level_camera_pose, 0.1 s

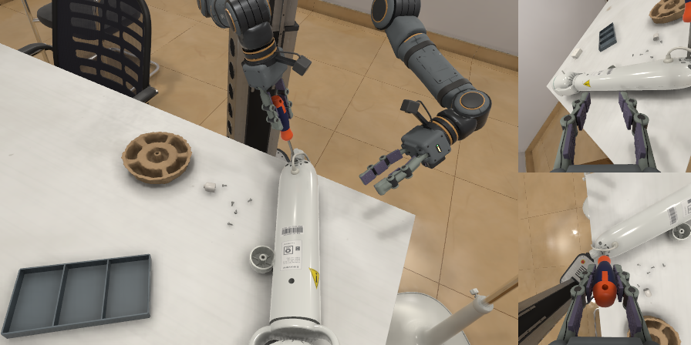R 90 482 602, 38 92 -7, -55 16 -82, 30. L 277 506 452, -76 48 -44, -15 52 84, 50. Camera 683, 6 74 67, 100 -9 0
R522620400538592493445516418030 L569626363424548456485552584050

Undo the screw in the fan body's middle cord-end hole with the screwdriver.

R522621401538592493500492400001 L569627363
